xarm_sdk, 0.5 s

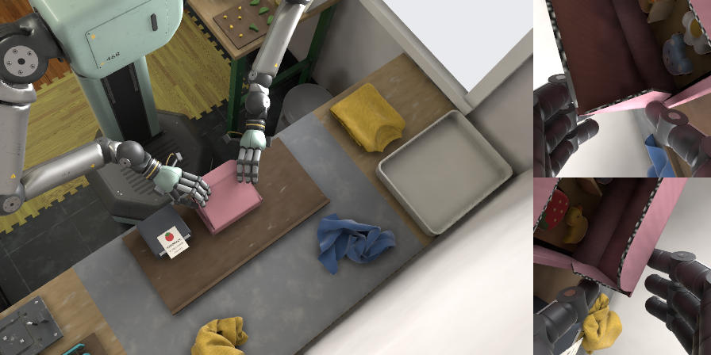R 471 -38 121, 82 40 -41, 18 50 85, 38, tips 0 -29 145, 23 27 147, 0 27 147, -23 27 147. L 496 132 102, 73 -63 -27, -3 37 -93, 38, tips 0 28 145, 23 -27 147, 0 -27 147, -23 -27 147. Base. Camera 837 -249 1484, -21 29 -93, 60 79 11
right.set_servo_cartesian([470.6, -37.8, 121.0, 115.6, 19.7, 124.9])
right.set_gripper_position(253)
right.move_thumb(0.0, -28.5, 145.3)
right.move_index(23.0, 27.1, 146.6)
right.move_middle(0.0, 26.7, 147.0)
right.move_ring(-23.0, 26.7, 146.6)
left.set_servo_cartesian([496.1, 132.4, 102.4, -106.3, 14.5, -135.1])
left.set_gripper_position(256)
left.move_thumb(0.0, 28.5, 145.0)
left.move_index(23.0, -27.5, 146.8)
left.move_middle(0.0, -27.2, 146.6)
left.move_ring(-23.0, -26.9, 146.6)
base.move(0.0, 0.0, 0.0)

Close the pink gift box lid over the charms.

right.set_servo_cartesian([464.3, -36.5, 120.8, 115.6, 19.6, 124.0])
right.set_gripper_position(251)
right.move_thumb(0.0, -28.4, 145.4)
right.move_index(23.0, 26.6, 146.8)
right.move_ring(-23.0, 26.8, 146.5)
left.set_servo_cartesian([478.4, 148.3, 132.2, -109.7, 12.2, -148.8])
left.set_gripper_position(258)
left.move_thumb(0.0, 28.5, 144.0)
left.move_index(23.0, -26.3, 147.1)
left.move_middle(0.0, -26.9, 146.6)
left.move_ring(-23.0, -26.4, 146.6)
